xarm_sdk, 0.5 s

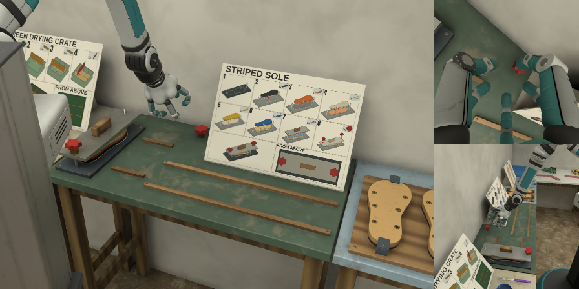R 624 -275 139, 54 -26 -80, -58 -81 -13, 56, tips 0 -36 146, 34 -11 147, 21 29 146, -21 29 147, -34 -11 147. Base. Camera -644 -378 767, 85 -3 -52, -2 -100 1
arm.set_servo_cartesian([623.7, -275.4, 139.4, -170.8, -35.6, -41.0])
arm.set_gripper_position(301)
arm.move_thumb(0.0, -35.9, 146.5)
arm.move_index(34.3, -10.9, 146.6)
arm.move_middle(21.3, 29.2, 146.2)
arm.move_ring(-21.3, 29.0, 146.7)
arm.move_little(-34.5, -11.0, 146.7)
base.move(0.0, 0.0, 0.0)

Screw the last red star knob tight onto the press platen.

arm.set_servo_cartesian([633.9, -293.2, 125.6, -176.6, -31.4, -32.5])
arm.set_gripper_position(304)
arm.move_thumb(0.0, -36.3, 146.9)
arm.move_index(33.8, -11.0, 146.7)
arm.move_middle(21.4, 29.3, 146.2)
arm.move_ring(-21.2, 28.8, 146.7)
arm.move_little(-34.5, -11.4, 146.1)
